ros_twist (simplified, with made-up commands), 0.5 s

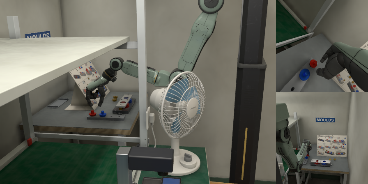R 682 108 881, 8 -7 -99, 94 35 5, 14, tips 19 32 149, 20 80 150, 8 52 90, -13 49 80. Base. Camera -59 1437 1371, 33 -90 -27, -94 -33 -3

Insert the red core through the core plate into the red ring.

twist: {linear: {x: 0.017, y: 0.036, z: -0.019}, angular: {x: 0.14, y: 0.04, z: 0.05}}
gripper: {position: 0.015}
thumb: {thumb_x: 0.000, thumb_y: 0.000, thumb_z: 0.000}
index: {index_x: 0.000, index_y: 0.000, index_z: 0.000}
middle: {middle_x: 0.000, middle_y: 0.000, middle_z: 0.000}
ring: {ring_x: 0.000, ring_y: 0.000, ring_z: 0.000}
cmd_vel: {linear: {x: 0.000, y: 0.000}, angular: {z: 0.000}}
